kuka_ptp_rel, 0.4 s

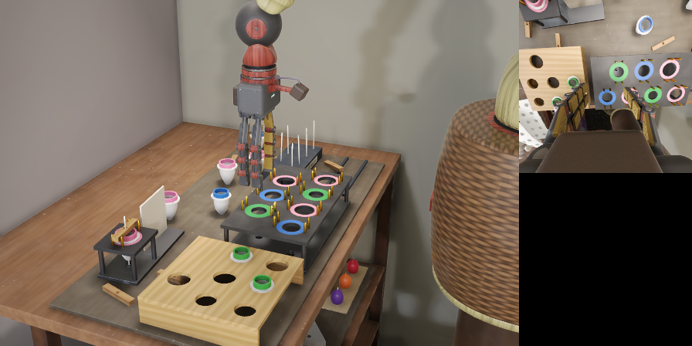R joints -17 16 37 97 0 30 18, 516 148 197, -1 -1 -100, -1 -100 1, 76. Torso joints 419. Base. Camera 89 1158 687, 36 -84 -41, -92 -39 0

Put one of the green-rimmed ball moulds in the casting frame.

PTP_REL {A1 -7.50, A2 6.87, A3 0.41, A4 -5.66, A5 -0.09, A6 -1.74, A7 7.08}
GRIP(45.7)
